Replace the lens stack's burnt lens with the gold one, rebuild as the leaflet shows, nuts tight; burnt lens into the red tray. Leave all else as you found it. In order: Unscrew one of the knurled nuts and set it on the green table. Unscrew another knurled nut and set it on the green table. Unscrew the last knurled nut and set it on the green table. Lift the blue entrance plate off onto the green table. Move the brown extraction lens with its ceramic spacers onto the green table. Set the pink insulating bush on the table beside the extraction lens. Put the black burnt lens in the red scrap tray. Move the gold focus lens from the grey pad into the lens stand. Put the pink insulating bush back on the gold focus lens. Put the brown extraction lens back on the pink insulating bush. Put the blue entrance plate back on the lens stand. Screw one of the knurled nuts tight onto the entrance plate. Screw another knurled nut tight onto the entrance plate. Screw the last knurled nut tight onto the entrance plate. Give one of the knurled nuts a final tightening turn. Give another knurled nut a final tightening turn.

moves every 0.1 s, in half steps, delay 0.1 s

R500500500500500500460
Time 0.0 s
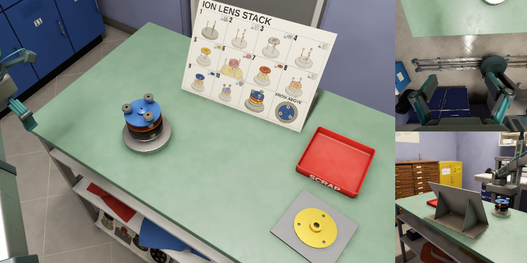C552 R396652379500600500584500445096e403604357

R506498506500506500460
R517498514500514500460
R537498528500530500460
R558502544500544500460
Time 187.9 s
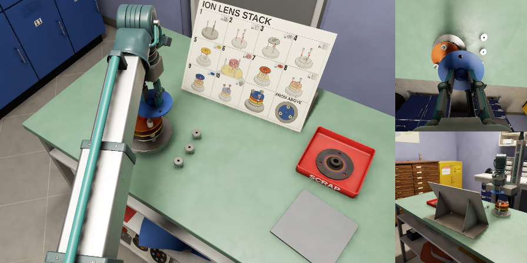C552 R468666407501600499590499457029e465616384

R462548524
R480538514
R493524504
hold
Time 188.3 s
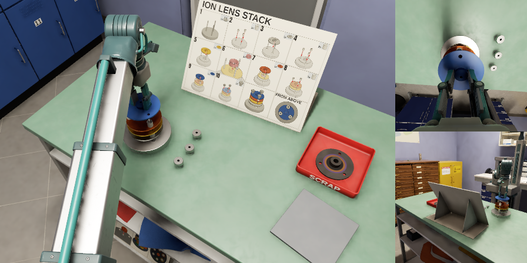C552 R460675413500600500590499457029e459624388

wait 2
R500500500
hold
R500502500
R500506500
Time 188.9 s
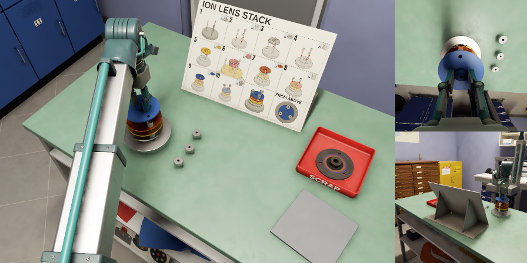C552 R460677413500600500590500457029e458625388

R500510500
R500514500
R500514500
R500514500
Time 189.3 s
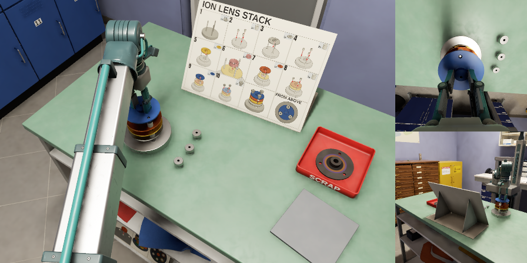C552 R460679413500600500590500457029e458627388

R500514500
R500514500
R500512500
hold
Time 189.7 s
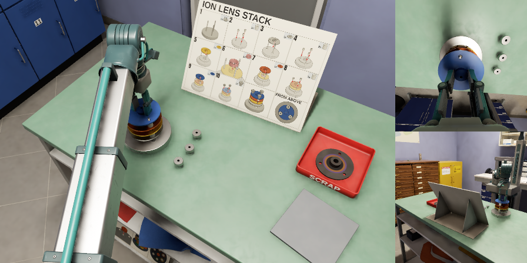C552 R460681413500600500590500457029e458629388

hold
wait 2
R500502500500500500511
hold
hold
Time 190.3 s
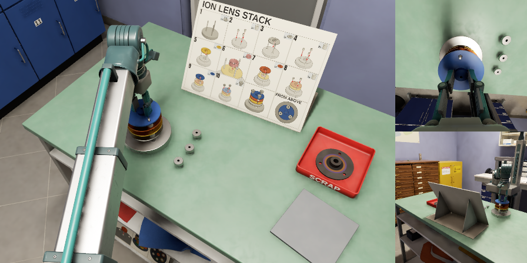C552 R460681413500600500590500457029e458629388

hold
hold
hold
R500484500
R504468499500498500496
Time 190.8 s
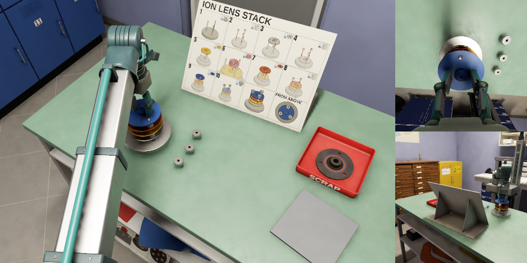C552 R460682413500600500590500457040e458630388

R518452490500490500500
R540446480500478500500
R571450466500466500500
R596462455500456500500
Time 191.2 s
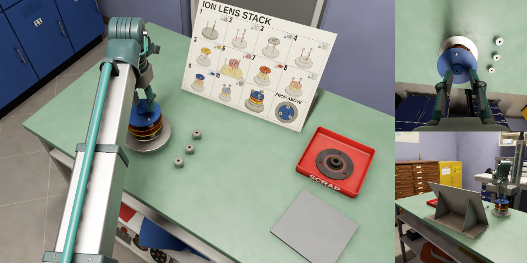C552 R463675411500600500593500463036e460624387

R613484447500452500500
R618510442500448500500
R608544447500448500500
R593574455500448500500
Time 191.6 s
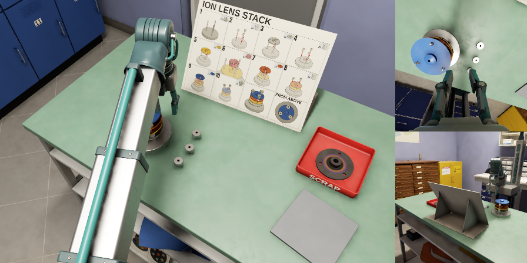C552 R481672403500600500599500489036e475621380

R571598466500450500500
R548606478499454499500
R526596486499462499500
R511574494500474497500
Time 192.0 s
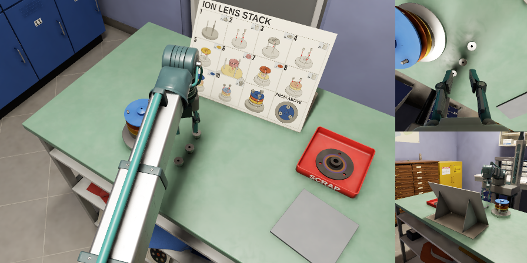C552 R492687398500600500599500516036e486633374

R503546497501484499500
hold
hold
hold
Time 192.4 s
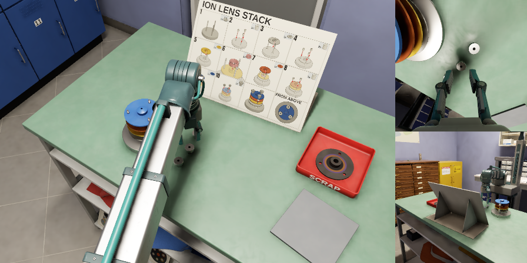C552 R493695397500600500597500525036e487641373

hold
R500516500
R501532501
R501548501
R500556500
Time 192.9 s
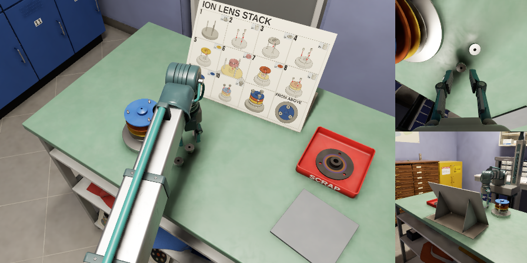C552 R493698397500600500597500525036e487643373

R500550500
R500538500
R500524500
hold
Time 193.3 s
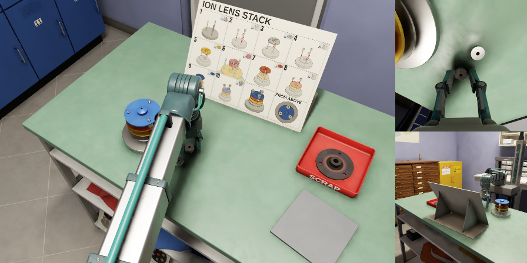C552 R493705397500600500597500525036e487650373

hold
R500500500500500500464
hold
hold
hold
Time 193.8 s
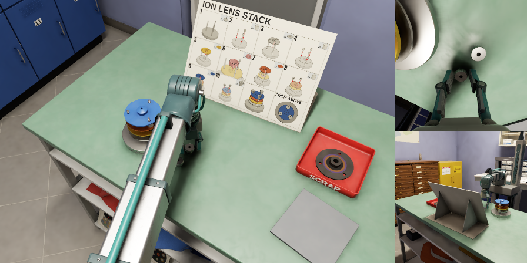C552 R493706397500600500597500525035e487651373

hold
hold
hold
hold
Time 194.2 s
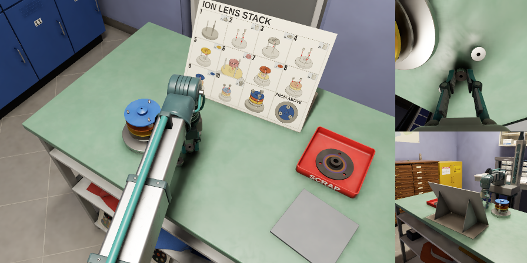C552 R493706397500600500597500525024e487651373

R500482500500494500500
R500462500500482500500
R497434500500454500500
R493416501500424500500
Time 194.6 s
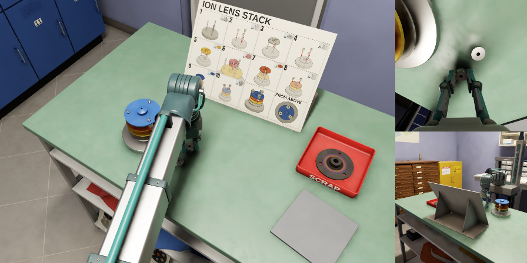C552 R493704397500600500596500528024e487649373

R487404504500400500500
R479398507500388500500
R469398511500382500500
R458402514500380500500
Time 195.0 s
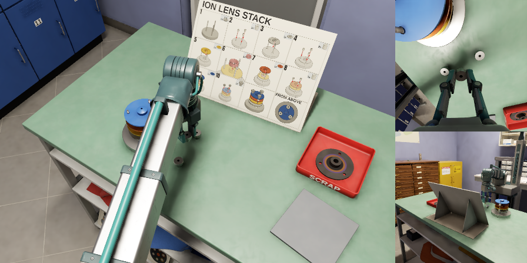C552 R491690398500600501573500569024e485637373

R446408520499380499500
R433418524500380500500
R421432528500380500500
R414446529499380501500
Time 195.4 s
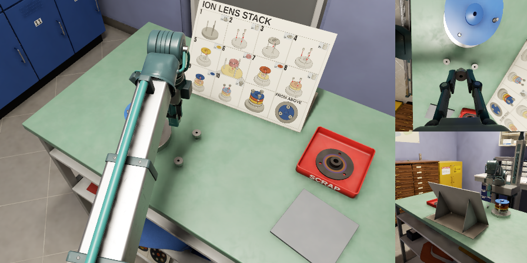C552 R483675400500600500516500599024e479624376

R407462534500380500500
R402476535500380500500
R398492536500380500500
R399504535500380500500
